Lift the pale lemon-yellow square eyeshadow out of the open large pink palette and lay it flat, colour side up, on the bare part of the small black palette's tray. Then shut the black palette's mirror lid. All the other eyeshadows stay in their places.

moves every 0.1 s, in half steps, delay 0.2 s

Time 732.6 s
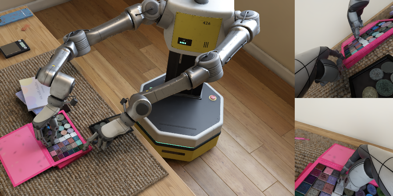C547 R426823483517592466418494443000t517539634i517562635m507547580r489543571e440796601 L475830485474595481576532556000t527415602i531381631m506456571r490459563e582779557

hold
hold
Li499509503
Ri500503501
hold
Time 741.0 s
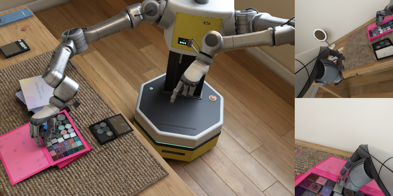C547 R420822481499584445420466450001t516538634i517563636m507547580r489543571e436799609 L553786520490598485553518583000t527415602i531382631m506456571r490459563e661728559

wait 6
R501498502
hold
hold
hold
hold
hold
R503498503t500501500
hold
hold
hold
hold
Rt500499500
hold
hold
hold
R503496503
hold
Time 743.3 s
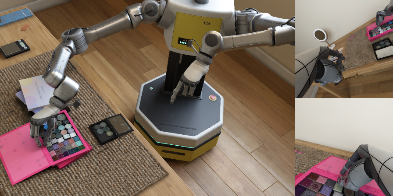C547 R420822481499584445420466450000t517539634i517563636m507547580r489543571e436799609 L553786520490598485553518583000t527415602i531382631m506456571r490459563e661728559

Rt500499501
Rt500499500
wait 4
R503496501
R503492501
R503488503
R502486504
R501488502
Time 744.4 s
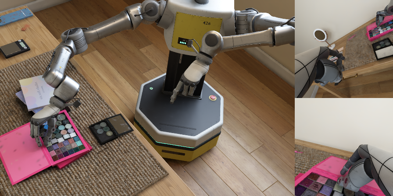C547 R420822481499584445420466450001t517538634i517563636m507547580r489543571e436799609 L553786520490598485553518583000t527415602i531382631m506456571r490459563e661728559

hold
hold
hold
R503494503497506499500t500501500i500498499e505508491
R505490502497516497500i500496499e510512487
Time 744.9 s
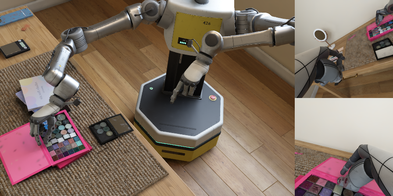C547 R420820481499584445420466450001t517538634i517563636m507547580r489543571e436798609 L553786520490598485553518583000t527415602i531382631m506456571r490459563e661728559

R506488504495526493500t501508498i502490497m500500498r500500499
R508484503494532492500t500502500i500499500m500499500r500500501
R508486503495536493500t500505499i500496499m500500499r500500499
R509488501495538493500t499498501i499504501m500500501r500500501e520484464
R509490501493538494500e518464460
